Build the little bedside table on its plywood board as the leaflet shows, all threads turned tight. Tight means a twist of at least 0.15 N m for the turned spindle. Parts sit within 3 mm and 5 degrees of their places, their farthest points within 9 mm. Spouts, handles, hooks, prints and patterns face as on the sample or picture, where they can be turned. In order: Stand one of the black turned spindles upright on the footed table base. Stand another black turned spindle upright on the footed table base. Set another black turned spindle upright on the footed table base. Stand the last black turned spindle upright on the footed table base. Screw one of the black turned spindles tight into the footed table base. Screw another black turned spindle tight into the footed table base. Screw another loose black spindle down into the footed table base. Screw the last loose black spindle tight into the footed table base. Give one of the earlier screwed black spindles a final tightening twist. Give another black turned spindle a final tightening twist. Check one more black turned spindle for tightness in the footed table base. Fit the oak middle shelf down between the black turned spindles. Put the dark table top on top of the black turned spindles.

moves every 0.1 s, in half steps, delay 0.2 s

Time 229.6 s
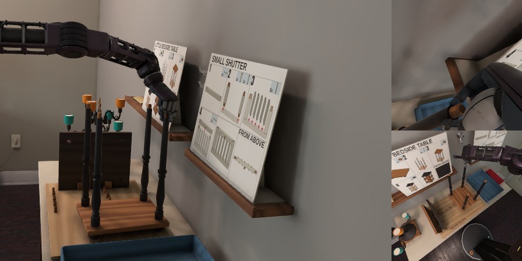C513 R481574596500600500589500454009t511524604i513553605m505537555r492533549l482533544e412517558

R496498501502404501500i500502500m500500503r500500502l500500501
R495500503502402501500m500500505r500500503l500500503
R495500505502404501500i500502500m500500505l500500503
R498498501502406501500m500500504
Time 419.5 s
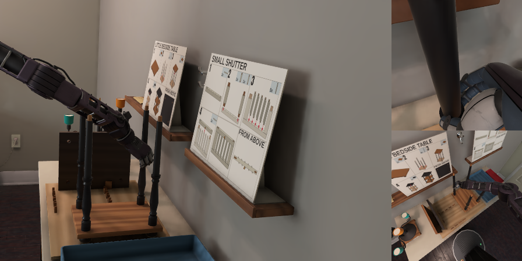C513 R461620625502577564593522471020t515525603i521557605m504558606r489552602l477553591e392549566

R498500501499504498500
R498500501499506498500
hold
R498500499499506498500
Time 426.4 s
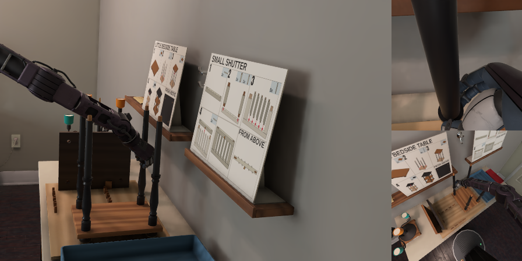C513 R461620625487578561598520495022t510522604i521557606m504557606r489550602l477551592e392551569

R497500503500514500500
R498500501500514500500t511542477i495471487m499483492
R499500502500514500500
R499500502500512500500t513541477m500482491
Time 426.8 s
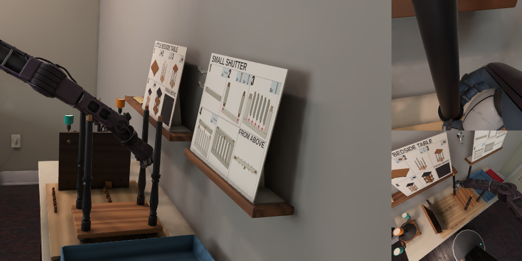C513 R461620625492578562597520487022t509523604i522558606m505558606r489550602l477551592e393548569

R498502501500510500500
hold
R499500502500506500500
R499500502500506500500t514541477
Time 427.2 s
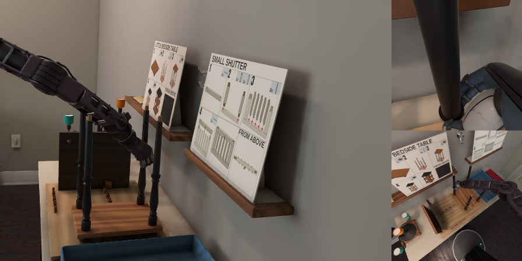C513 R461620625497578563596520480022t509523604i520558606m504558606r489550602l477551592e394546568

R500500500500506500500
R500500500500506500500
R500500500500506500500
R498498501500500500500
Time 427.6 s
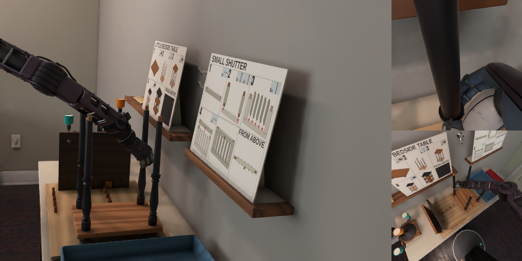C513 R461620625498578563595520478022t510523604i520558606m505558606r489550602l477551592e394547568

Rt515541476
hold
hold
Rt515541476i496470486m499481491
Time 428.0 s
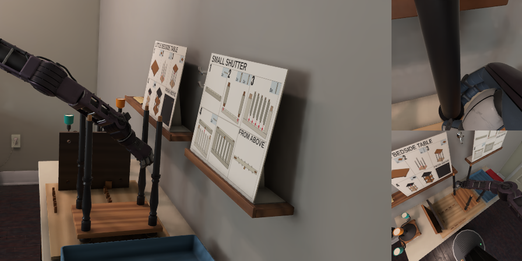C513 R461620625498578562596520479022t510523604i520558606m505558606r489550602l477551592e394547567

Rt511529488i496478492m499487495
Rt503507499i499495499m500497499
Rt500499500i501502500m502502500r500502500l500502500
Rt501497500i501503500m502504500r500504500l500504500
Rt501493500i500506500m501507500r500509500l500509500
R498500501500500500500t502485500i499513499m500514500r500519500l500515501
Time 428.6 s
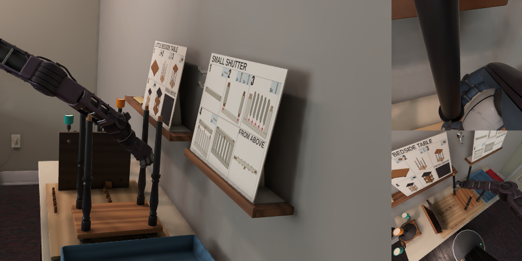C513 R461620625498578563596520478026t510521604i521560606m504559606r489551602l477552592e394547567

Rt502487500i498509499m499509500l500514500
R498498501t502493500i498505499m499504499
Rt501499500i498500499l500506499
Rt501501500i499499500l500503500
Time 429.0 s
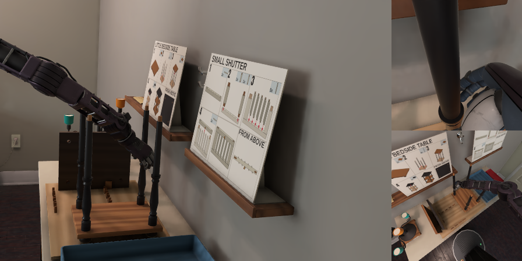C513 R461621625498578563596520478050t512508604i519571606m504571606r489568602l477568592e393547568

Rt500501500
Rt500501500
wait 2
R498472501
R498442501
R498412501
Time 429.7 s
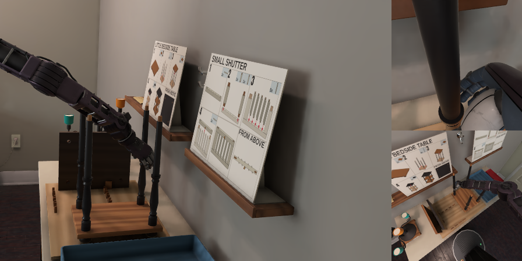C513 R461620625498578563595520478048t512509604i518570605m504570605r489570602l477571592e394547568

R496398501
R496388501e505432460
R495386503e505432468
R495386503e503436474
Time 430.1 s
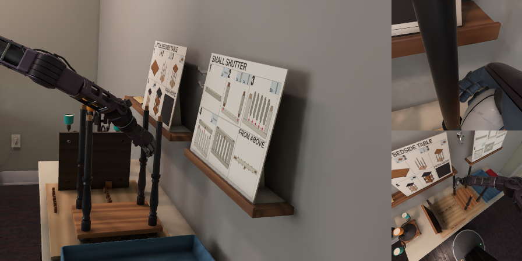C513 R461606625498578563595520478048t512509604i518570605m504570605r489570602l477571592e395539561

R495386503e499442475
R496386501e498444479
R498386501e495448480
R498392501e495448488
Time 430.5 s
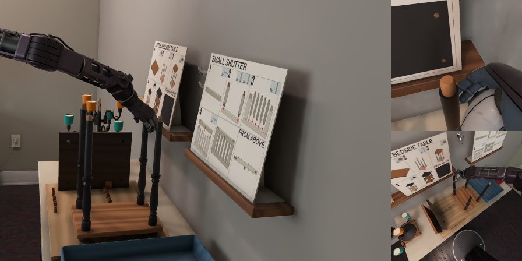C513 R461584625498578563595520478048t512509604i518570605m504570605r489570602l477571592e395526555

R498402501
R497420503
R497440503
R496470501
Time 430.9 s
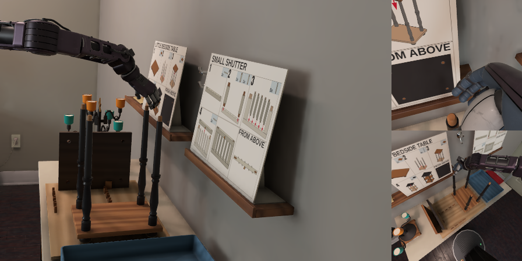C513 R461563625498578563595520478048t512509604i518570605m504570605r489570602l477571592e394516552

R498486501
hold
hold
hold
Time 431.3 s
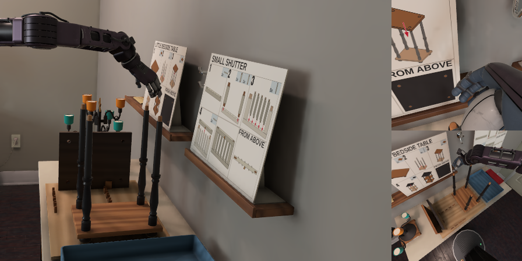C513 R461555625498578563595520478048t512509604i518570605m504570605r489570602l477571592e394513552

hold
R496500501
hold
R496500501
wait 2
B500503500
B500514500
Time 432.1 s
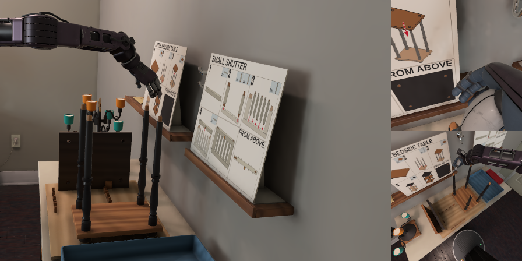C513 R461556625498578563596520478048t512509604i518570605m504570605r489570602l477571592e394513552

B501528500
B502542500
B502553501
B501559501
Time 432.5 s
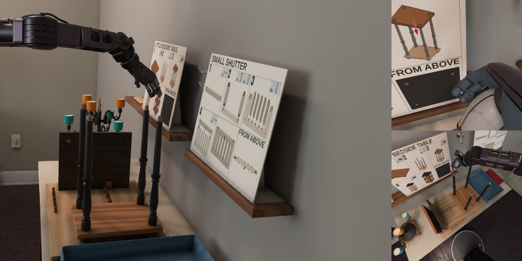C513 R459556631498578563595520478048t512509604i518570605m504570605r489570602l477571592e392513557

B501561500
R497500495 B502557500
B502551500
B501541500
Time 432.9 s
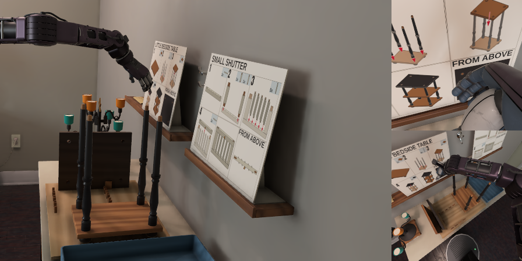C513 R449555657498578562596520478048t512509604i518570605m504570605r489570602l477571592e384513580

B501528500
B501515500
hold
hold
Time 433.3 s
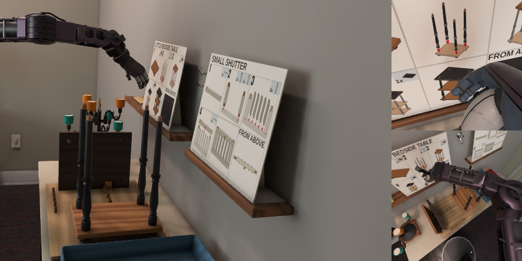C513 R444556673498578562596520478048t512509604i518570605m504570605r489570602l477571592e378513597

hold
hold
hold
hold
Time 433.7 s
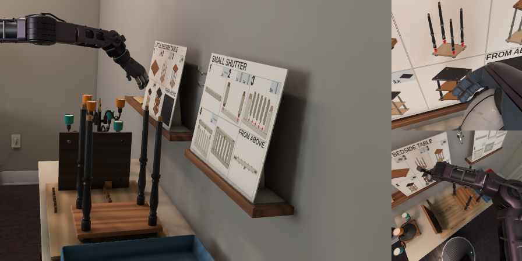C513 R445556670498578563595520478048t512509604i518570605m504570605r489570602l477571592e378513598

hold
hold
hold
R496502501
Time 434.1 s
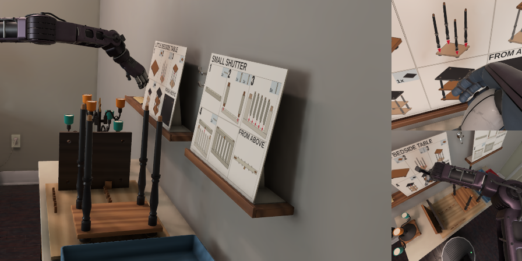C513 R445556672498578563596520478048t512509604i518570605m504570605r489570602l477571592e378513598

R495514505e500516500
R497528503e500532500
R498542501e500546500
R498552501e499550498
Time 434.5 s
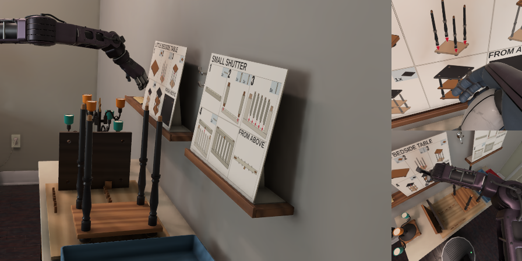C513 R445558672498578563596520478048t512509604i518570605m504570605r489570602l477571592e378514598

R498560501e499554498
R498554501e500552500
R498548501e499550498
R495544503e498548499
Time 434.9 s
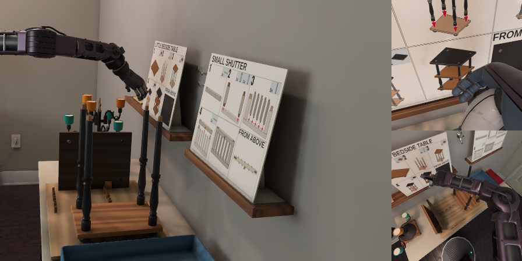C513 R445569672498578563595520478048t512509604i518570605m504570605r489570602l477571592e378523599

R495546503e499550498
R498548501e499552498
R498546501e499548498
R498544501e500544500
